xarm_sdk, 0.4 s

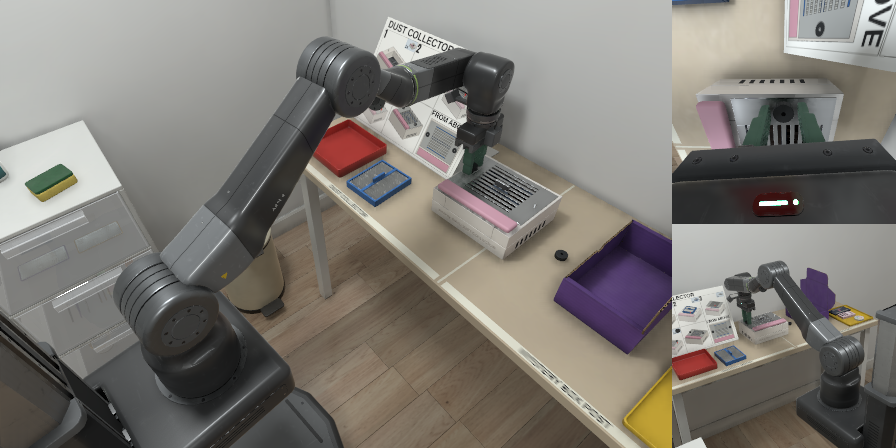R 784 -60 95, -1 0 -100, 100 -1 -1, 33. Camera 25 -478 765, 43 55 -72, 73 -68 -7
arm.set_servo_cartesian([784.1, -59.9, 95.0, -179.7, 0.1, 89.7])
arm.set_gripper_position(257)

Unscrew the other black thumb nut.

arm.set_servo_cartesian([784.0, -59.7, 95.2, -180.1, 0.2, 35.2])
